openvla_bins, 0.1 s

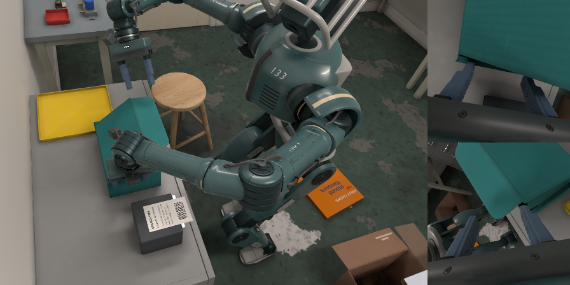R -218 -176 1044, 21 94 26, -96 14 24, 62. L -229 101 969, -20 43 88, 93 -19 30, 70. Base. Camera 906, 11 -65 -76

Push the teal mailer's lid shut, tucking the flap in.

130 133 122 137 111 134 144 128 128 128 128 128 128 163 128 128 128
